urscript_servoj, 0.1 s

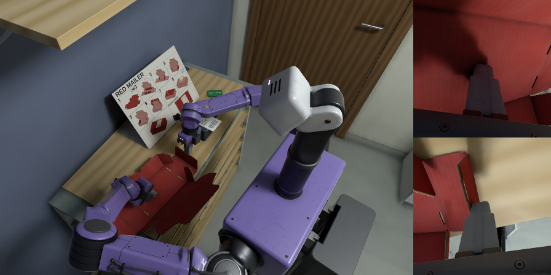R joints 76 46 91 101 57 91 28, 496 -148 938, 0 14 -99, -1 -99 -14, 0. L joints 104 29 42 94 132 33 15, 499 74 887, 0 -51 -86, -2 -86 51, 0. Torso joints 824. Base. Camera 3 406 1927, 37 -52 -77, -80 -60 2
servoj([1.3283, 0.8023, 1.5956, 1.7599, 0.9865, 1.5962, 0.4926]) # right
rq_move(255) # right
servoj([1.8140, 0.5139, 0.7289, 1.6411, 2.3047, 0.5804, 0.2562]) # left
rq_move(255) # left
set_torso([0.824])
set_base([0.000, 0.000, 0.0000])

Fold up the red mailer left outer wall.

servoj([1.2693, 0.7886, 1.6139, 1.7323, 1.0109, 1.5129, 0.5047]) # right
servoj([1.7867, 0.5011, 0.7319, 1.6135, 2.3058, 0.5834, 0.2453]) # left
set_torso([0.823])
